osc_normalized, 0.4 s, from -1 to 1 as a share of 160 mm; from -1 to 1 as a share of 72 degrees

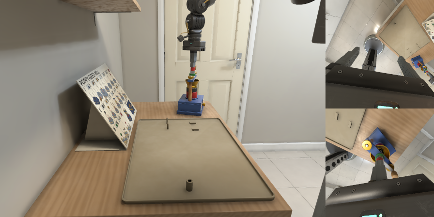R 172 -696 1112, 1 -1 -100, 24 -97 1, 0. L 453 -43 1432, 0 0 -100, 0 -100 0, 110. Base. Camera 876 193 1275, -48 -81 -34, -86 51 -1

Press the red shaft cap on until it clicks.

[0.001, -0.008, -0.016, 0.000, 0.000, 0.000, 1.00, 0.002, -0.004, -0.003, 0.000, 0.000, 0.000, -1.00, 0.000, 0.000, 0.000]
